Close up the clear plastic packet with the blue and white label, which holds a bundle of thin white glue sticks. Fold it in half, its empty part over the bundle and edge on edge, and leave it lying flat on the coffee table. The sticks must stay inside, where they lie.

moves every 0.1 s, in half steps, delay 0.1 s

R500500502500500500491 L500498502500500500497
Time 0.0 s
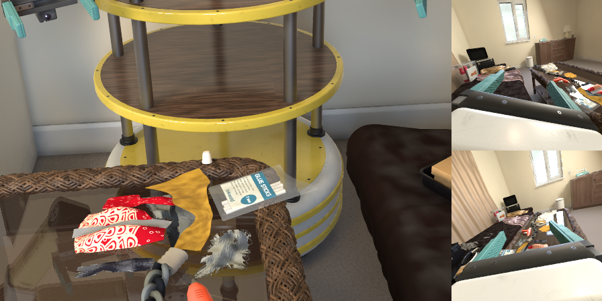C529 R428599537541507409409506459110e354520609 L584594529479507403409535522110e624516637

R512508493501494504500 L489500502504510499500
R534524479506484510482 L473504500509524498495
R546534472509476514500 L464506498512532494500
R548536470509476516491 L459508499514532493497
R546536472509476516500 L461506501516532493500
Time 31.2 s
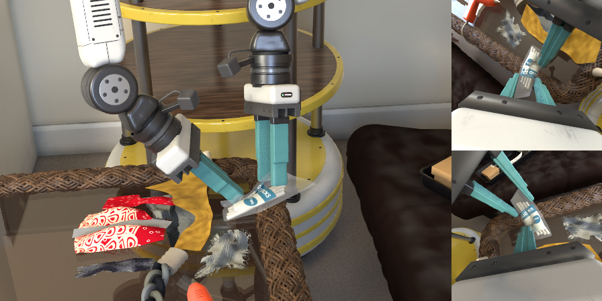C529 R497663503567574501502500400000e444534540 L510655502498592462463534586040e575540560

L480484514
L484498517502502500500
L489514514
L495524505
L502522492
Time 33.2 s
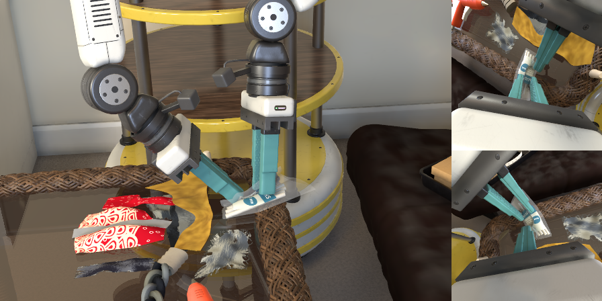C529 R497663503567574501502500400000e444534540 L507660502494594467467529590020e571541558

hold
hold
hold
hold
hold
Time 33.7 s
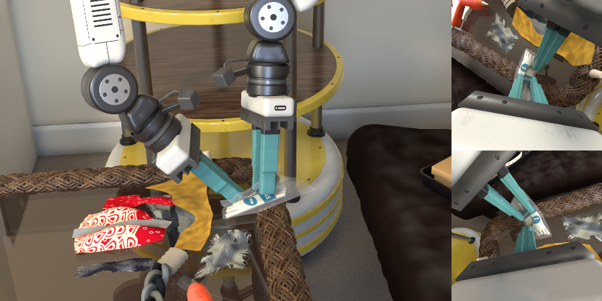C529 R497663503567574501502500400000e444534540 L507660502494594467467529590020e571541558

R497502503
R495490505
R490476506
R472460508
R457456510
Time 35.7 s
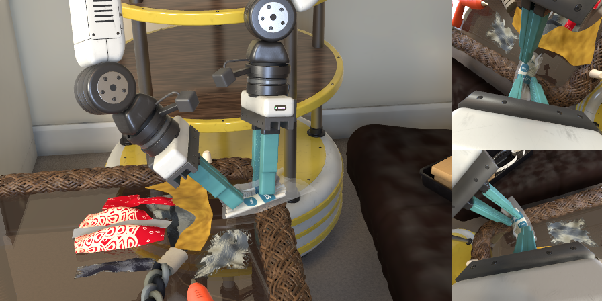C529 R497661494567574501502501400000e447535541 L507660502494594467467529590020e571541558

R500506502 L500486500
L502464500
L503446495505502503500
L504440491509504504500e511448490
L504460493508502502500
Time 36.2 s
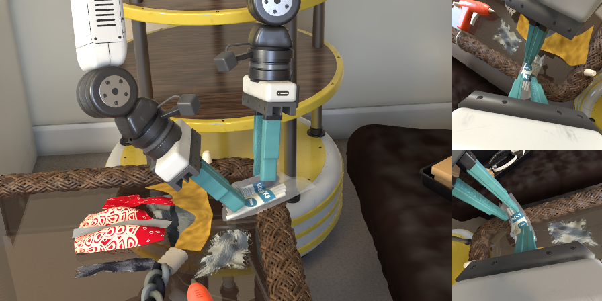C529 R497661494567574501501500400000e447536541 L508651500492595469468527591020e573535557

hold
L498498501
hold
hold
L505498487503500503500
L508502473507500504500
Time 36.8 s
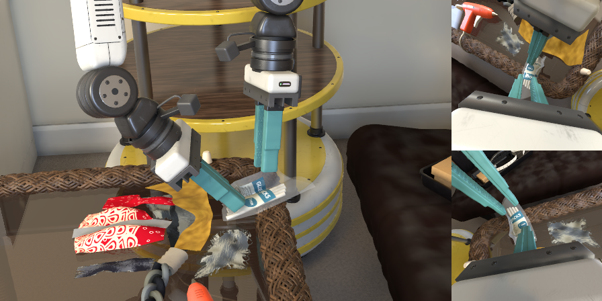C529 R497661494567574501501500400000e446536541 L508648500491596473468523592020e573530556

L505512481508500502500
L500520500508500502500
L495514519507500504500
L492504533507500504500
L491502539508502502500
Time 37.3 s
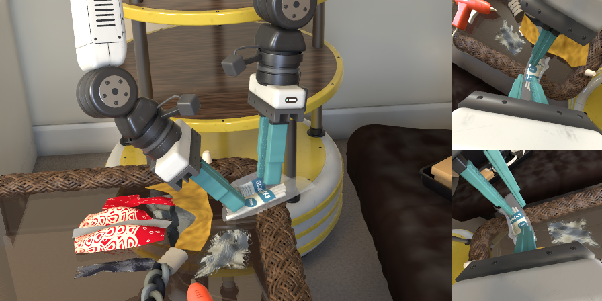C529 R497661494567574501501500400000e446536541 L508652498489597479467516593020e571531555

L489508540510502502500e503512505
L489518537511500505500
L493524529511498505500
L495524521512500503500
L496524518510500502500
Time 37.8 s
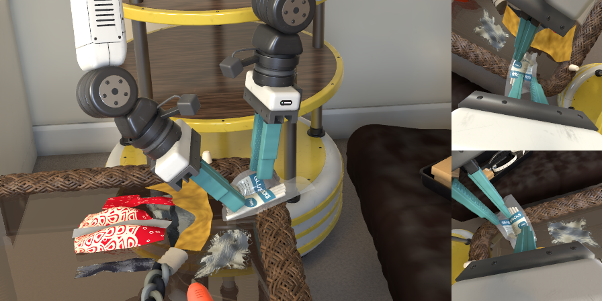C529 R497661494567574501501500400000e446536541 L506656508485598490467505594020e571535556

L497522512505500503500
L499518506503500503500
L499514504
L500510502
L500508502
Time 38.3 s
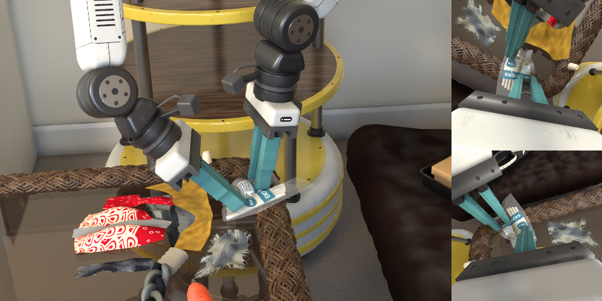C529 R497661494567574501501500400000e446536541 L505661510483598494467500594020e570539557

hold
hold
hold
hold
hold
hold
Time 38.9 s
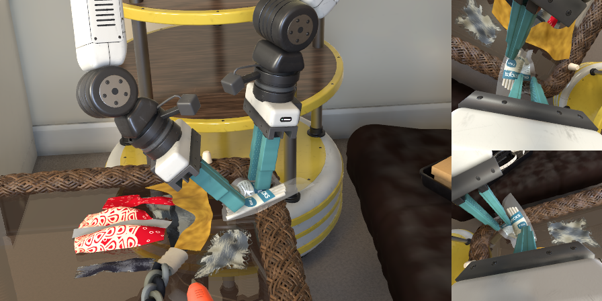C529 R497661494567574501501500400000e447536541 L505661509484598494467500594020e570539556

hold
hold
hold
hold
hold
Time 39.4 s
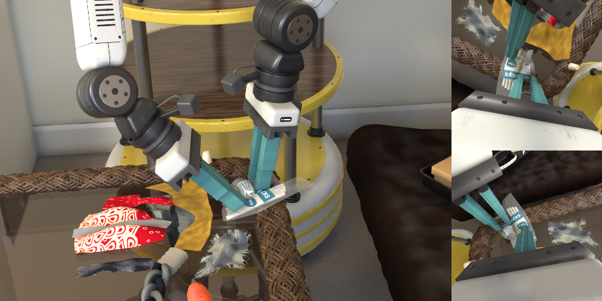C529 R497661494567574501501500400000e447536541 L505661509484598494467500594020e570539556

hold
R503488507
R504476511e506472493
R504474517
R503484530
R502494537
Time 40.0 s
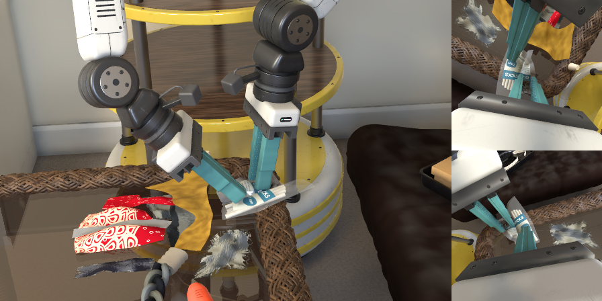C529 R498657497567574501501500400000e446529539 L505661509484598494467500594020e570539556

R499504539
R500516529
R501522513
R502526500
R501522496
